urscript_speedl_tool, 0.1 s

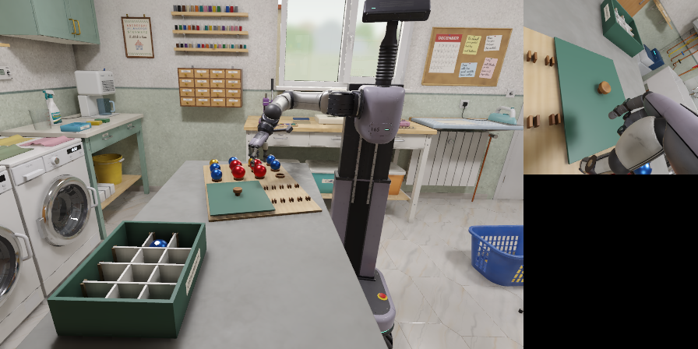R -5 328 1056, 0 100 0, -63 0 -78, 40, tips 13 3 105, 13 75 105, 5 37 62, -8 34 56. Base. Camera 1315, 1 34 94, 100 -2 0

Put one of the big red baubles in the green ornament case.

speedl(in_tool([0.000, 0.000, 0.000, 0.00, 0.00, 0.00]), a=5)
rq_move(127)
set_thumb([0.000, 0.000, 0.000])
set_index([0.000, 0.000, 0.000])
set_middle([0.000, 0.000, 0.000])
set_ring([0.000, 0.000, 0.000])
set_base([-0.201, -0.025, 0.00])
